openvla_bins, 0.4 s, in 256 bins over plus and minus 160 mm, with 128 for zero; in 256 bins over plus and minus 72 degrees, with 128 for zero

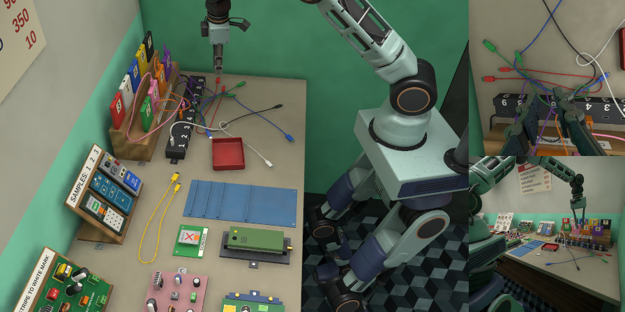R -54 -292 1489, -3 62 79, 13 78 -61, 22. Base. Camera 1044, 0 -71 -71

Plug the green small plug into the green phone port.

128 128 128 128 128 128 41 107 77 128
